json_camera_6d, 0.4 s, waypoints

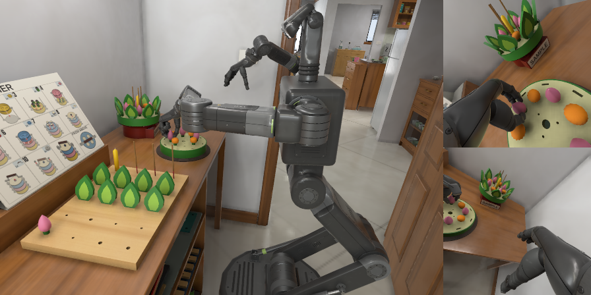R 73 -304 1360, -6 91 40, -87 -24 43, 96, tips 15 -12 123, 21 106 124, 4 106 125, -13 107 122, -28 104 102. L -229 -56 1243, -6 92 40, 92 20 -33, 20, tips 16 -29 124, 24 -64 126, 6 -63 125, -10 -43 56, -22 -42 51. Base. Camera 536, 5 -91 -40
{"right": {"position": [0.073, -0.304, 1.360], "rotation": [-0.486, 0.325, -0.811, -0.872, -0.243, 0.426], "gripper": 0.096, "thumb": [0.015, -0.012, 0.123], "index": [0.021, 0.106, 0.124], "middle": [0.004, 0.106, 0.125], "ring": [-0.013, 0.107, 0.122], "little": [-0.028, 0.104, 0.102]}, "left": {"position": [-0.229, -0.056, 1.243], "rotation": [0.383, -0.349, 0.855, 0.922, 0.202, -0.330], "gripper": 0.020, "thumb": [0.016, -0.029, 0.124], "index": [0.024, -0.064, 0.126], "middle": [0.006, -0.063, 0.125], "ring": [-0.010, -0.043, 0.056], "little": [-0.022, -0.042, 0.051]}, "base": [0.000, 0.000, 0.000]}

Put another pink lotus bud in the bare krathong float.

{"right": {"position": [0.073, -0.304, 1.360], "rotation": [-0.486, 0.324, -0.811, -0.872, -0.243, 0.426], "gripper": 0.096, "thumb": [0.015, -0.012, 0.123], "index": [0.021, 0.106, 0.124], "middle": [0.004, 0.106, 0.125], "ring": [-0.013, 0.107, 0.122], "little": [-0.028, 0.104, 0.102]}, "left": {"position": [-0.230, -0.057, 1.243], "rotation": [0.383, -0.348, 0.856, 0.922, 0.202, -0.330], "gripper": 0.023, "thumb": [0.016, -0.027, 0.124], "index": [0.024, -0.065, 0.125], "middle": [0.006, -0.064, 0.125], "ring": [-0.010, -0.042, 0.056], "little": [-0.022, -0.041, 0.051]}, "base": [0.000, 0.000, 0.000]}
